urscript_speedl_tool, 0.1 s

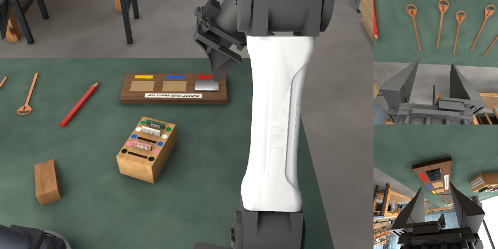R 50 457 616, -54 84 2, -5 -1 -100, 62. L -425 391 664, 0 100 1, -98 -1 18, 75. Camera 521, -2 71 70, 100 3 0

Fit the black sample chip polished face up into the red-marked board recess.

speedl(in_tool([-0.052, 0.000, -0.076, 0.01, 0.47, 0.01]), a=5) # right
rq_move(2) # right
speedl(in_tool([0.000, 0.000, 0.000, 0.00, 0.00, 0.00]), a=5) # left
rq_move(0) # left
